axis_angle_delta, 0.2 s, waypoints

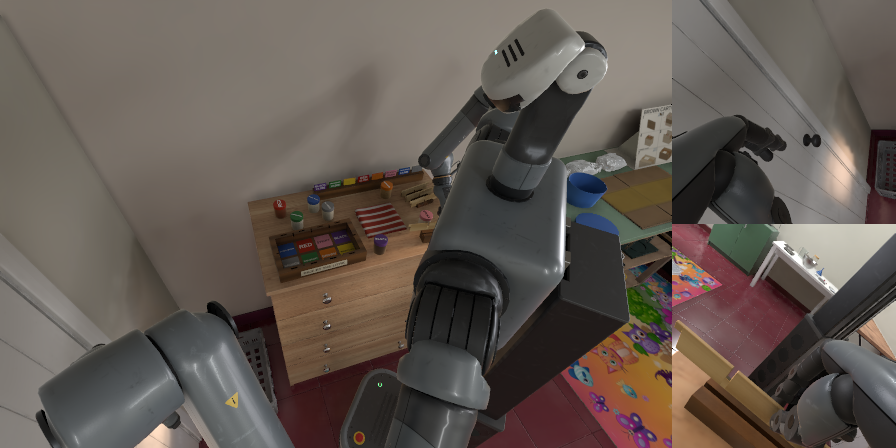R 121 -453 84, -4 6 -100, -66 75 7, 0, tips 17 41 123, 24 55 124, 6 54 124, -13 35 64. L 397 457 457, 0 0 -100, -100 0 0, 96, tips 17 13 122, 29 -106 123, 6 -107 125, -18 -107 121. Base. Camera 116 473 920, 30 -63 -72, -89 -45 2

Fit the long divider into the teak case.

right position: 2.3 1.8 2.3; rotation: 0.78 0.60 0.17 0.1; thumb: 0.4 2.2 -0.9; index: -0.1 -1.2 -0.4; middle: 0.0 -1.0 -0.5; ring: 0.0 0.0 0.0
left position: 0.0 0.1 0.0
base: 0.0 0.0 0.0
